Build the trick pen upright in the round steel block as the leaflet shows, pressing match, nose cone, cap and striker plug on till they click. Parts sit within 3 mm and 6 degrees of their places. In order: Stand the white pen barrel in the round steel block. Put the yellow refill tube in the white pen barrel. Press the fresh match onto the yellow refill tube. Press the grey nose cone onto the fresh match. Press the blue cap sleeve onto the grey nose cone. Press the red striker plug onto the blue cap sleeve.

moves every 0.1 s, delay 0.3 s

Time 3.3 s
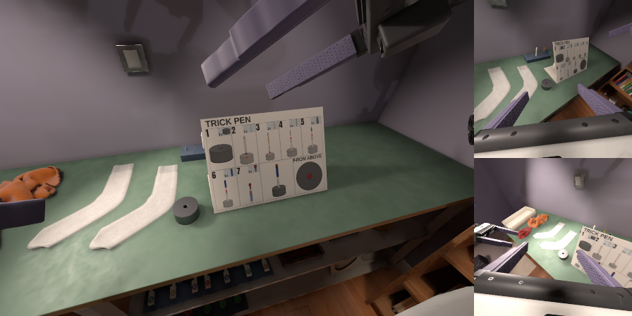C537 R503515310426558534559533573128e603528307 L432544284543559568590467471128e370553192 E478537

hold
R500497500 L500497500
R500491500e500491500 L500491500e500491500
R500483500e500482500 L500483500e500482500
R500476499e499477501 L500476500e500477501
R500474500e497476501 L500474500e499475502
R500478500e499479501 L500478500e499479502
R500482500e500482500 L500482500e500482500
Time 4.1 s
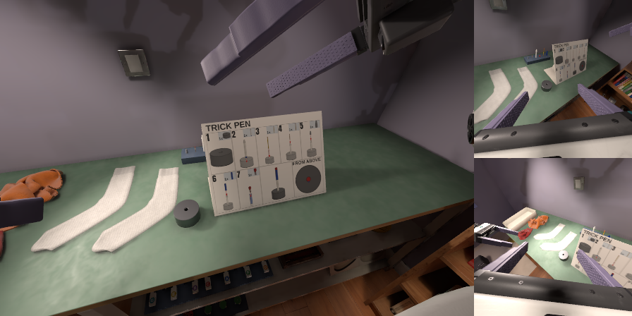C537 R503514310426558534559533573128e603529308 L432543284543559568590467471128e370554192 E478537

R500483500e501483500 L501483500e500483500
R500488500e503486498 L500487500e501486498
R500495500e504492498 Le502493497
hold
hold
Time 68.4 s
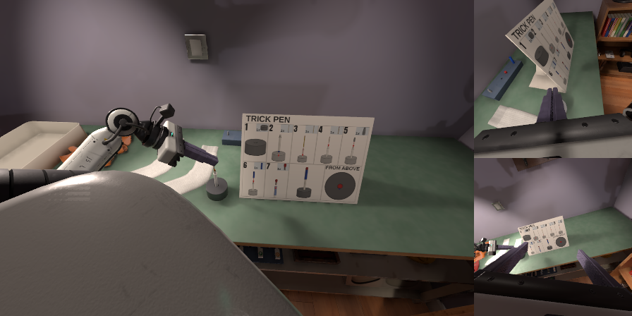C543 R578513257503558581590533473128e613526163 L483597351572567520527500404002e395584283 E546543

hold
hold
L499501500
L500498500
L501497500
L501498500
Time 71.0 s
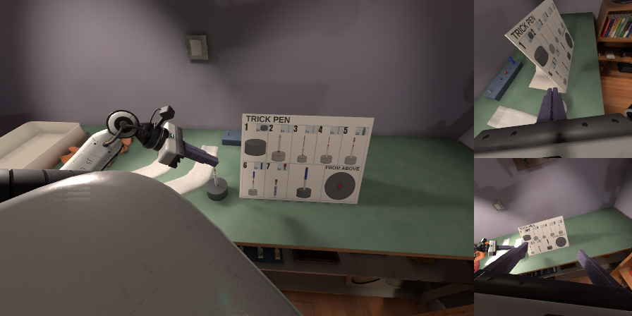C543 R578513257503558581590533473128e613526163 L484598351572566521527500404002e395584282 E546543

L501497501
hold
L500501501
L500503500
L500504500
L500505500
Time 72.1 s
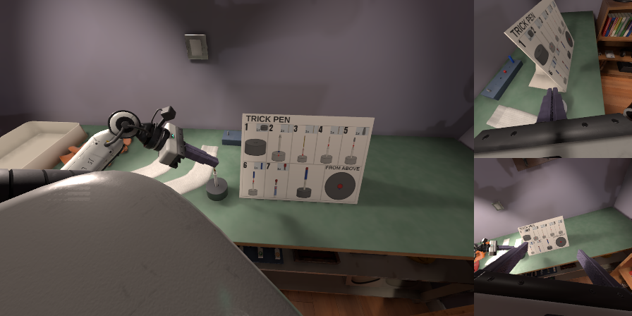C543 R578513257503558581590533473128e613526163 L484599351572567520527500404002e395584282 E546543

L500510500
L499511500
L499512499
hold
L499511500
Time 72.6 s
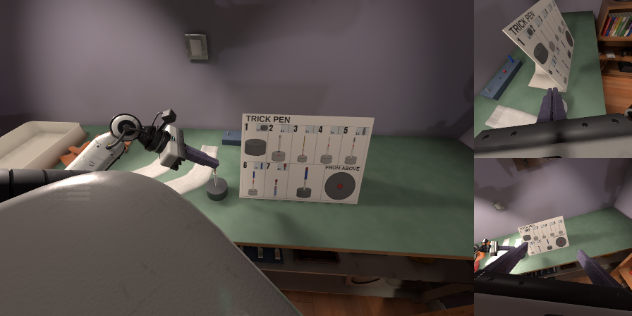C543 R578513257503558581590533473128e613526164 L484600352572566521527500404002e396585281 E546543

hold
L499510500
L499506500
L499502500498500502520
L499501500
hold
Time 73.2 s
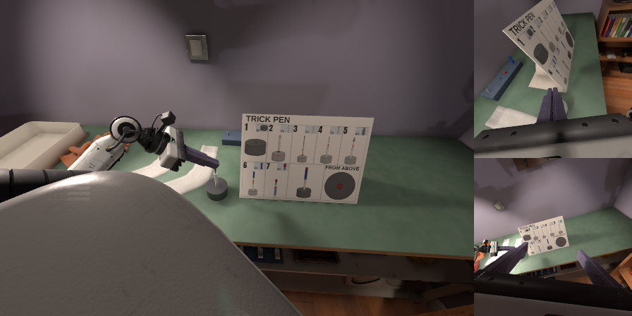C543 R578513257503558581590533473128e613526164 L484601352573565521527501404002e396586280 E546543

L500500500
hold
hold
hold
L494495498
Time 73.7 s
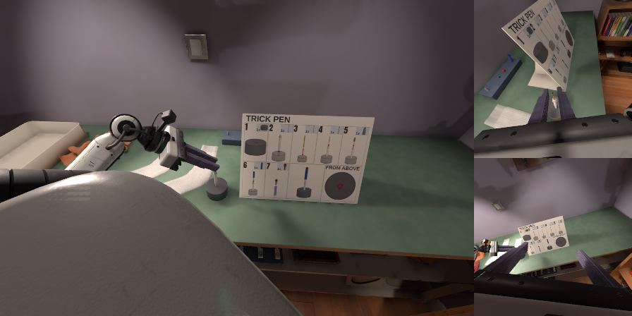C543 R578513257503558581590533473128e613526163 L484601351572567520527500404022e396585281 E546543

L487490496
L480487494
L477484496500499500500
L486483510500496500500
L498484527500492500500
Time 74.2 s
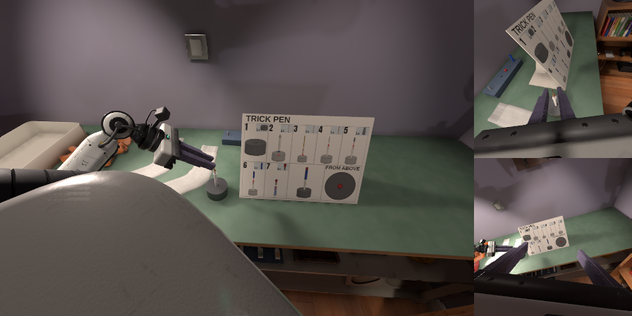C543 R578513257503558581590533473128e613526163 L480598350572567520527500404022e395584279 E546543

L505488542500489500500
L506494550500487501500
L506501553500486500500
L506507553500486500503
L505513551501486500500
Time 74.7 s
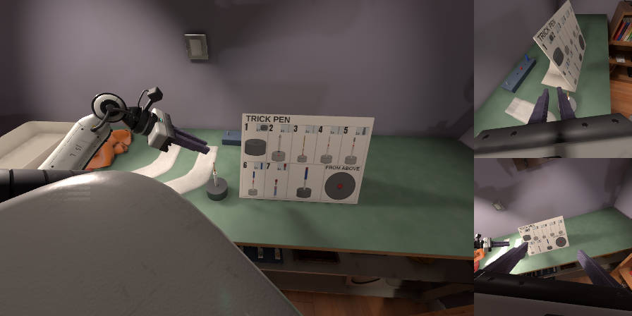C543 R578513257503558581590533473128e613526163 L476590363568567529540500408022e394581285 E546543

L505518550501486500500
L505521549501486500500
L505523548501486500500e509490525
L505524547501485500500
L505525545501485500500
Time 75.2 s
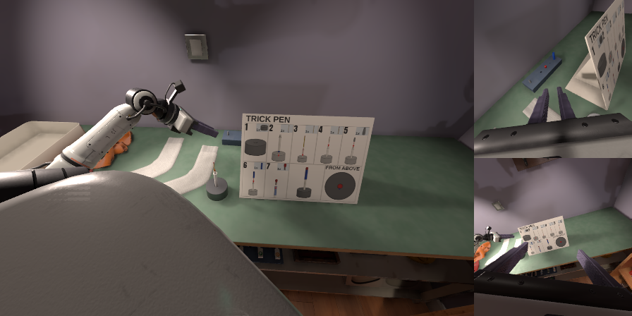C543 R578513257503558581590533473128e613526163 L479596391559567545561499421025e397576302 E546543

L505524540501486500500
L504521534501488500500
L504515526501490500500
L503511517500493500500
L502506508
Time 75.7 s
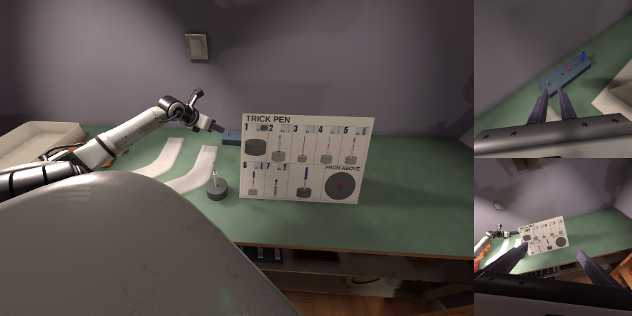C543 R578513257503558581590533473128e613526163 L482609415545567559580500440025e404572316 E546543

hold
hold
hold
L503505504
L505511509
L508516513
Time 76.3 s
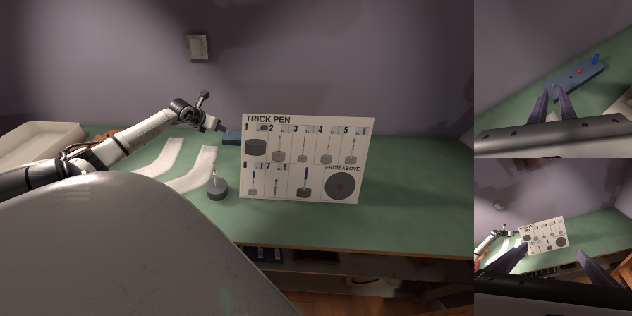C543 R578513257503558581590533473128e613526163 L483612421540567563584500446025e410573320 E546543

L509518514
L509516513
L508513511
L507510510
L506509509
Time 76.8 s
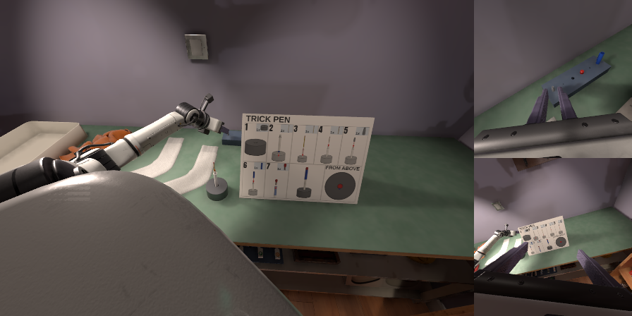C543 R578513257503558581590533473128e613526163 L486619426540567562584500446025e416576323 E546543

L505508509
L504507507
L502504504
hold
L500499500
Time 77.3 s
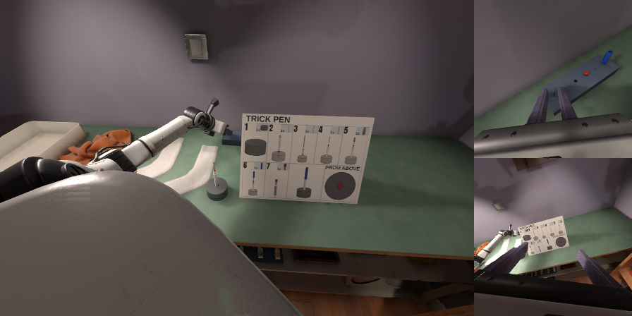C543 R578513257503558581590533473128e613526163 L490625432540567562584500446025e424579326 E546543

hold
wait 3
L499500501500500500475
hold
L500500500
hold
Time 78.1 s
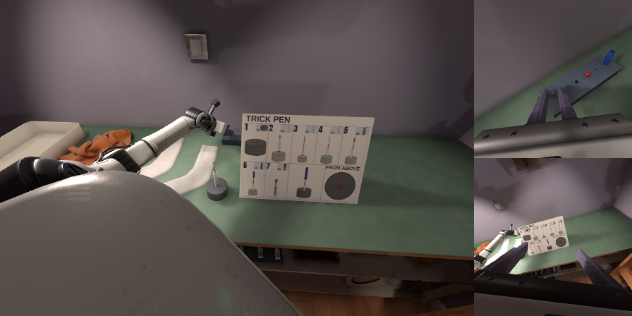C543 R578513257503558581590533473128e613526163 L491626433540567563584500446025e425579326 E546543

hold
hold
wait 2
L500496500
L500492500
L500489500
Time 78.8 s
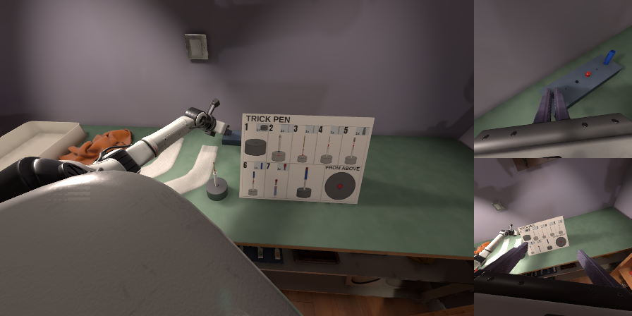C543 R578513257503558581590533473128e613526163 L491626433540567563584500446009e425579326 E546543

L500487498
L500485488500503500500
L499484477500506500500
L499481467500509500500
L499477460499511500500e466484486
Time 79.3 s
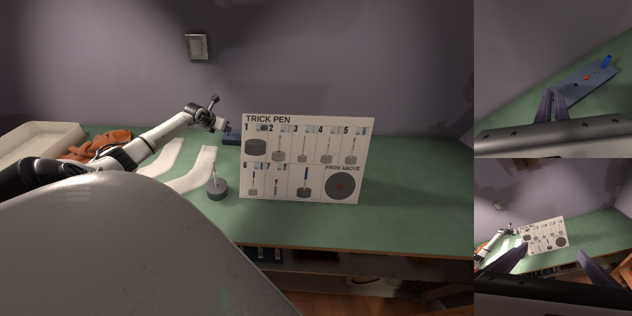C543 R578513257503558581590533473128e612526163 L491620432540567562584500446009e424578327 E546543

L500475455499513500500e468484484
L500475454499514500500e471486482
L499475454499515500500e477494480
L499476453499515500500
L498477453500515500500
